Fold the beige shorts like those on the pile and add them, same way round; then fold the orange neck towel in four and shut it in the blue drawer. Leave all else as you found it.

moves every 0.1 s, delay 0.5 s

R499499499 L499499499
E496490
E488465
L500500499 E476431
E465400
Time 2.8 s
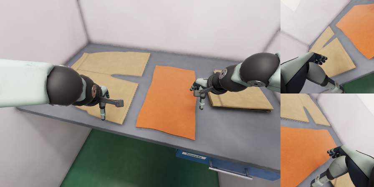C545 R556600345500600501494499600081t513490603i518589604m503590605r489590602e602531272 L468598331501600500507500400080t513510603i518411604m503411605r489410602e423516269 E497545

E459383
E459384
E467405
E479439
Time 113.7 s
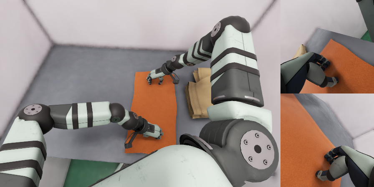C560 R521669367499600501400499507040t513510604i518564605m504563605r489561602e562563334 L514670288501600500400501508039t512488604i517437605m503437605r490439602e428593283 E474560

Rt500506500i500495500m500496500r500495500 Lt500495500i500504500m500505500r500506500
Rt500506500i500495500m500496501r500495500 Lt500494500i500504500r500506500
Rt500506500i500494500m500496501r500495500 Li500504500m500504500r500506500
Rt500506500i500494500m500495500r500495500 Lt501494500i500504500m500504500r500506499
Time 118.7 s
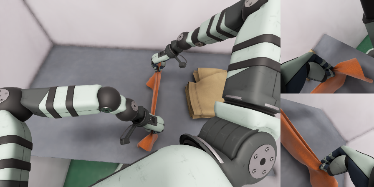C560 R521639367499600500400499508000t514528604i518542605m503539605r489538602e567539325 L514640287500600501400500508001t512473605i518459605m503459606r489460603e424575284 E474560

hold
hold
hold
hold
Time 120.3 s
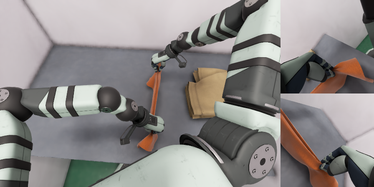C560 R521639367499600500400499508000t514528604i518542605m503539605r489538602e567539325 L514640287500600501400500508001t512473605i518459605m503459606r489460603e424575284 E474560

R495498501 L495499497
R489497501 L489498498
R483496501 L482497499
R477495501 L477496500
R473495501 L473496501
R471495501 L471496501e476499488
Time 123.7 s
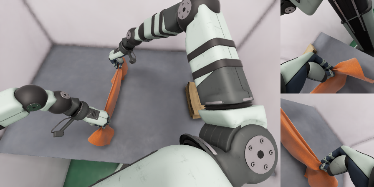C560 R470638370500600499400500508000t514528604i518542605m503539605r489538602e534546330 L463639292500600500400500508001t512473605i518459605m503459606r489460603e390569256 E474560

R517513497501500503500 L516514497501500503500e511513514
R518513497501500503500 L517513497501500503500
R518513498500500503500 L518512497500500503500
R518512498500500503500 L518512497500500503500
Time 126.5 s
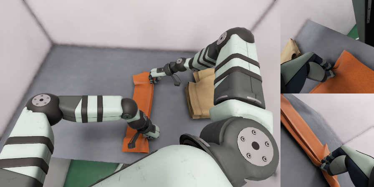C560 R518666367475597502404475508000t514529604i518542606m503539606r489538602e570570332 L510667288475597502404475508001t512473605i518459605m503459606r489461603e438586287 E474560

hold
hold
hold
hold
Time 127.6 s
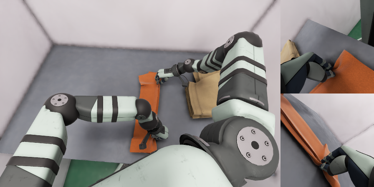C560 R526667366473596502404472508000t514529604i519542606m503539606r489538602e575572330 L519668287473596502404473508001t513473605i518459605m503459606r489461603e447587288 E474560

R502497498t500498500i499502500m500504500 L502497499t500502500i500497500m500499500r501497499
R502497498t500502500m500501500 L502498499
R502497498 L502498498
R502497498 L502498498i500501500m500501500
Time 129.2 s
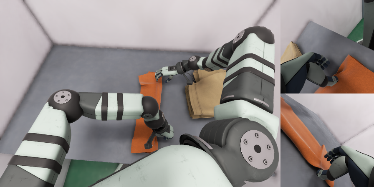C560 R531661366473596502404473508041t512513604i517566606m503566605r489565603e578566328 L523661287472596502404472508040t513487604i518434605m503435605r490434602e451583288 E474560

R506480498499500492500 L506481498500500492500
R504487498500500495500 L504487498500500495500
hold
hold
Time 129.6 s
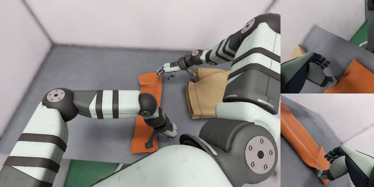C560 R533653365481598502402480508041t512513604i517566606m503566605r489565603e577556327 L526654286480598502402480508040t513487604i518434605m503435605r490434602e448582288 E474560

hold
R497499499500502500500t500504500i500496500m500497500r500497500 L494499499
R494499500500504500500t500505500i500497500m500499500 L488498499500500499500
R490498501500507499500t501516497i500491498m500496499 L481498500
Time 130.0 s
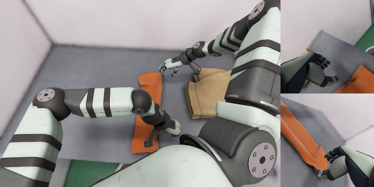C560 R536646365491600501401491508041t512513604i517566606m503566605r489565603e575546325 L529647286491600501401491508040t513487604i518434605m503435605r490434602e444581288 E474560

R488499501500509499500t500501500i500499500m500498500 L477498500500500498500e477503496
R486499502500511499500 L473497500e472503494
R485500503500512499500 L470497500500500498500e470503492
R484500503500512499500 L469498501
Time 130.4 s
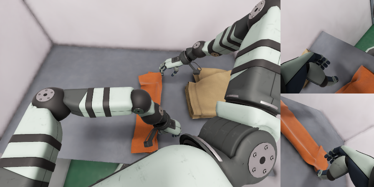C560 R536646365491600501401491509040t512513604i517565606m503566605r489565603e574545325 L528647286491600501401491508040t513487604i518434605m503435605r490434602e443581288 E474560

R485501502500513499500t500499500 L469499500500500498500
R485500502500513499500 L470498500
R485500503500513499500 L470498500500500498500
R486501503500512499500 L470499500
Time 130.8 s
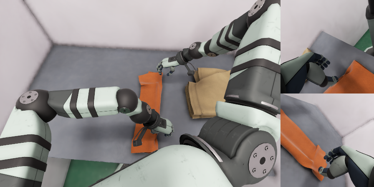C560 R532646366492600502403492522030t513520604i517561605m503562605r489563603e573544325 L520646287493600501401493508040t513487604i518434605m503435605r490434602e433582286 E474560

R486502503500512499500 L470500501499500498500e472503483
R486502503500513499500 L470500501e473503482
R486502503500513499500 L470500500500500498500
R486502503500512499500 L470499500
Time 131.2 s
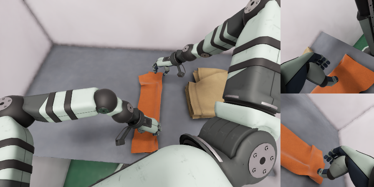C560 R525647368494600502408494539033t512517604i517562606m503562605r489563603e570542326 L507645287496600501400496508040t513487604i518434605m503435605r490434602e420582282 E474560

R486502503500513499500 L471499500
R487503503500513499500e487503504 L471501501
R487504503500513499500 L471504500
R487506504500512499500 L471506500
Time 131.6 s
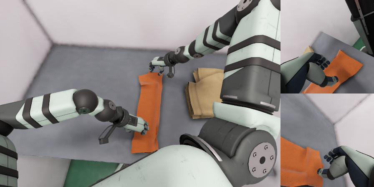C560 R520648370496600503417495556033t512517604i517562606m503562605r489563603e565542327 L495645288498600500400498508040t513487604i518434605m503435605r490434602e408582275 E474560

R487509504500512500500 L471508500
R487512504500513500500 L471509501
R487513504500513500500 L471511501e488505483
R488515503500513499500 L472512501
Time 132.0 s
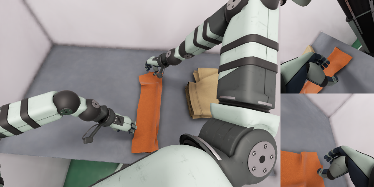C560 R514649372497600503429496570033t512517604i517562606m503562605r489563603e560542329 L483645289500600501400500508040t513487604i518434605m503435605r490434602e399580267 E474560

R489516504500512499500 L473513500
R490515503500511500500 L476511500
R492513503500510500500 L480510500500500500500
R494509502500507500500 L486507500
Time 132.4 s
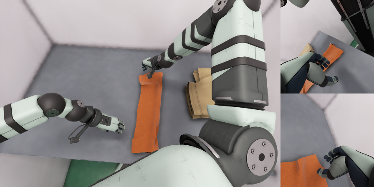C560 R509653374498600502443497582033t512517604i517562606m503562605r489563603e553545331 L470648289500600500400500508040t513487604i518434605m503435605r490434602e393580260 E474560

R496506501500504500500 L490505500
hold
R500500499500501500500
hold
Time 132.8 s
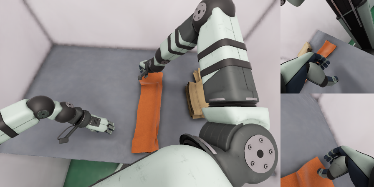C560 R504660376499600502458498591033t512517604i517562606m503562605r489563603e544551333 L459654290500600500400500508040t513487604i518434605m503435605r490434602e389581253 E474560

hold
hold
hold
R500504498500505499500
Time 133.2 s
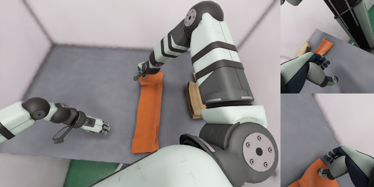C560 R502663377499600502465498594033t512517604i517562606m503562605r489563603e541554334 L455656290500600500400500508040t513487604i518434605m503435605r490434602e388581251 E474560

R500509497500509499500
R500511498500507500500
R501510499
R501509499
R501507499
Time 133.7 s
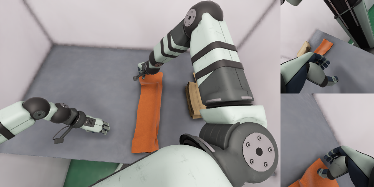C560 R502663377499600502465498594033t512517604i517562606m503562605r489563603e541554334 L455656290500600500400500508040t513487604i518434605m503435605r490434602e388581251 E474560

R500505499
R501504498
hold
R501504499 L500500500
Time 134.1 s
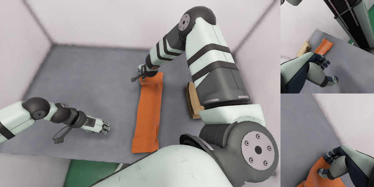C560 R502667376500600501474499596033t512517604i517562606m503562605r489563603e538557334 L455656290500600500400500508040t513487604i518434605m503435605r490434602e388581251 E474560

hold
Ri501501500m500500501
Rt501502501i501498500m500499501r500497500
Rt501505500i500495500m500496500r500494500
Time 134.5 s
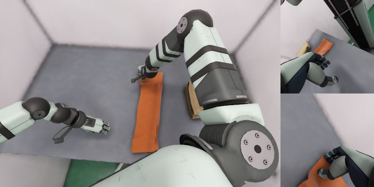C560 R502669377499600502474498596033t512516604i517562606m503562605r489563603e537559335 L455656290500600500400500508040t513487604i518434605m503435605r490434602e387582252 E474560

R501504498m500495500
Rt501506500i500494500m500495500r500494500
Ri500494500m500495500r500494500
Rt500505500i500494500m500495500r500494500
Rt500506500i500494500m500495500r500494499
Rt501506500i500494500m500495500r500494499
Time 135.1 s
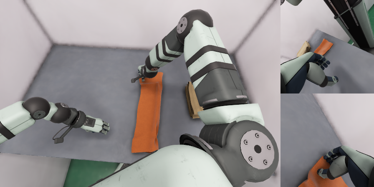C560 R502669377499600502474498596030t512517605i518559606m504560605r489559603e537559335 L455656290500600500400500508040t513487604i518434605m503435605r490434602e387582252 E474560

Rt501507500i500494500m500495500r500494500
Rt501502500i500493500m500495500r500495500
Ri500493499m500494499r500495500
Ri500492498m500494499r500494500
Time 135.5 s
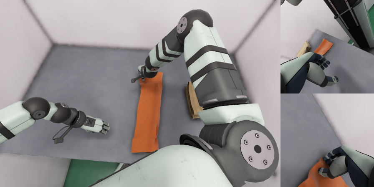C560 R502669377499600502473498596021t512519605i517552606m503554605r489552603e537559335 L455656290500600500400500508040t513487604i518434605m503435605r490434602e388582252 E474560

Ri500492498m500494500r500495500
Rm500494500r500495500
Rm500494499
Rt501513497i499497499m500496498
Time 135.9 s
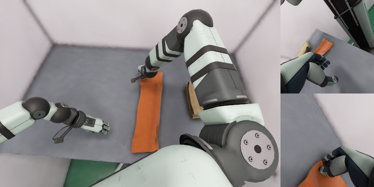C560 R502669377499600502474498596014t512522605i518547606m503550606r489545602e537559335 L455656290500600500400500508040t513487604i518434605m503435605r490434602e387582252 E474560

Rt503529489i498489494m501492495
Rt505541479i497481489m501490494
Rt506541477i497478487m501490494
hold
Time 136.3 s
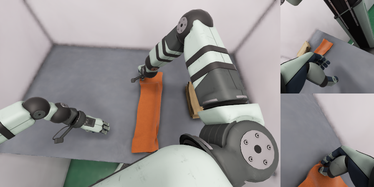C560 R502669377499600502473498596009t512521605i518539605m503546606r489540603e537559335 L455656290500600500400500508040t513487604i518434605m503435605r490434602e388582252 E474560

Rt506539477i496476486m500490495
Rt507539477i496475485m502489495
Ri496475484
Rt507540476m501488494
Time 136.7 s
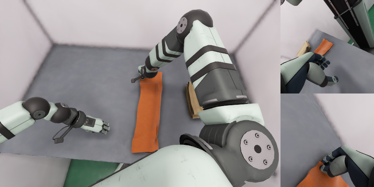C560 R502669377499600502473498596001t512527604i518540605m504541604r489538602e537559335 L455656290500600500400500508040t513487604i518434605m503435605r490434602e387581252 E474560

hold
hold
hold
hold
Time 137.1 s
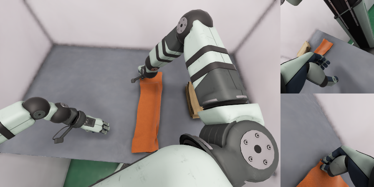C560 R502669377499600502473498596000t512529604i518541605m504540604r489538602e537559335 L455656290500600500400500508040t513487604i518434605m503435605r490434602e387581252 E474560

hold
R502504498499500500500
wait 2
R501503498
R501502498
hold
R502500499
R502498499
R501496500
R501493501502501500500
R502492503505502501500
R502492503506503502500
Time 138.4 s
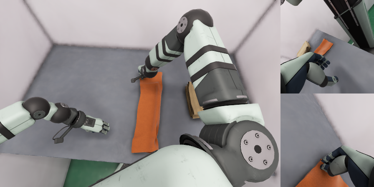C560 R502669377500600501474499596000t512529604i518541605m504541604r489538602e537559335 L455656290500600500400500508040t513487604i518434605m503435605r490434602e388581252 E474560

R503492504506503502500
R502492504506503501500
R502493503506503501500
R501495501504502501500
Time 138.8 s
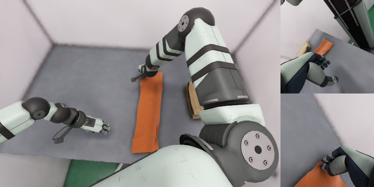C560 R502667377500600502474498597000t512530604i518541605m503541605r489538602e538557334 L455656290500600500400500508040t513487604i518434605m503435605r490434602e387581251 E474560

hold
hold
hold
hold
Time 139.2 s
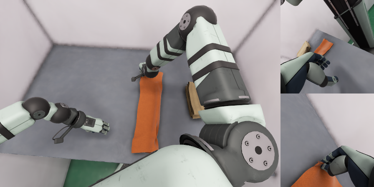C560 R503664379498599510478489597000t511530603i518541605m503541605r489538602e538556334 L455656290500600500400500508040t513487604i518434605m503435605r490434602e387581251 E474560

hold
hold
R501500499
hold
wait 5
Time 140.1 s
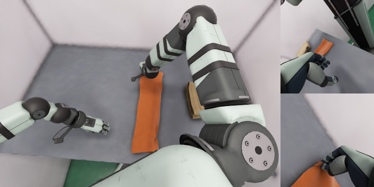C560 R503663380497599514480486597000t511531603i518541605m503541605r489538602e538556334 L455656290500600500400500508040t513487604i518434605m503435605r490434602e388581251 E474560

L501500501500498500500t500496500i500503500m500503500r500503500
R500499499501501500500 L501500503500495500500t500495500m500502500
R500499499503501500500 L502500505500492500500t501483497i500509499m500505499r500503500
R500499498503500501500 L503500507500489500500t500499500i500502500m500502500
R501499499504500501500 L503500509500487500500t500493499i500505500m500504500
R501499499504500501500m501487492 L503500510500487500500t499507501i500497500m500499500
R501499498504500500500 L503499511501486500500i500498500m500499500
R501499499504501501500 L503499511501486500500e500508497
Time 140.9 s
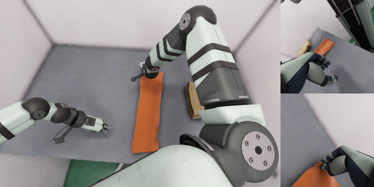C560 R503663380497599515481485597000t511531603i518541605m503541605r489538602e538556334 L455656291500600500400500503034t513484604i518437605m503437605r490436602e387582251 E474560

R500499499504501501500 L504500511500486499500
R500499498504500501500 L504501510500486499500
R501499498504500500500 L503500510500486500500
R501499499504501500500 L503500510500486500500
